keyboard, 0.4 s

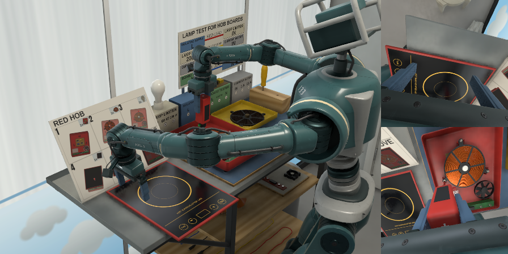R 44 764 1625, 0 100 1, 70 -1 72, 42. L -180 864 1236, 12 98 13, -71 -1 70, 110. Base. Camera 986, 0 46 89, 100 0 0

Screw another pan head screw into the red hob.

R> x10
